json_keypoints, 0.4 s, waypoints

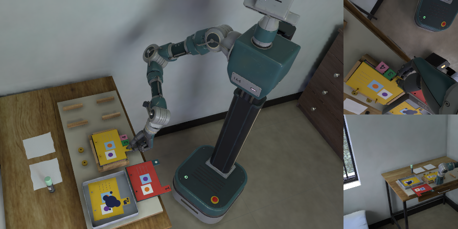R 473 -260 803, 82 -35 -46, -42 18 -89, 0, tips 14 42 123, 24 53 125, 6 53 126, -10 43 56, -22 42 51. Base. Camera 1039 298 2010, -54 -35 -77, -64 76 10
{"arm": {"points": [374.2, -218.4, 858.2, 476.7, -261.8, 812.4, 468.3, -258.3, 794.6], "thumb": [13.8, 41.5, 123.1], "index": [24.0, 53.0, 124.8], "middle": [5.5, 52.6, 125.7], "ring": [-9.9, 42.7, 56.1], "little": [-21.9, 42.1, 50.9]}, "base": [0.0, 0.0, 0.000]}

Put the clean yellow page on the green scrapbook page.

{"arm": {"points": [374.3, -218.5, 858.4, 477.1, -262.2, 813.3, 467.6, -258.2, 793.3], "thumb": [14.2, 37.9, 122.7], "index": [24.6, 57.0, 124.4], "middle": [4.9, 56.1, 125.5], "ring": [-10.0, 42.9, 56.1], "little": [-21.5, 41.7, 51.2]}}
